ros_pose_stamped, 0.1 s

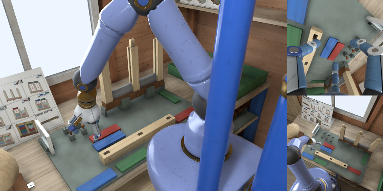R 417 232 936, 25 -3 -97, 97 -3 25, 78, tips 0 -47 147, 41 24 146, -40 24 146. Base. Camera -272 500 1519, 67 -52 -53, -63 -78 -3
pose: {position: {x: 0.4169, y: 0.2321, z: 0.9364}, orientation: {x: 0.712, y: 0.691, z: 0.080, w: 0.101}}
gripper: {position: 0.0781}
thumb: {thumb_x: 0.0000, thumb_y: -0.0471, thumb_z: 0.1468}
index: {index_x: 0.0408, index_y: 0.0238, index_z: 0.1464}
middle: {middle_x: -0.0403, middle_y: 0.0239, middle_z: 0.1464}
base: {forward: 0.0000, left: 0.0000, turn_left: 0.000}

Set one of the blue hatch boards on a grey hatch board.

pose: {position: {x: 0.3770, y: 0.2549, z: 0.8999}, orientation: {x: 0.713, y: 0.697, z: 0.049, w: 0.058}}
gripper: {position: 0.0786}
index: {index_x: 0.0410, index_y: 0.0236, index_z: 0.1470}
middle: {middle_x: -0.0399, middle_y: 0.0245, middle_z: 0.1471}
base: {forward: 0.0001, left: 0.0000, turn_left: 0.000}
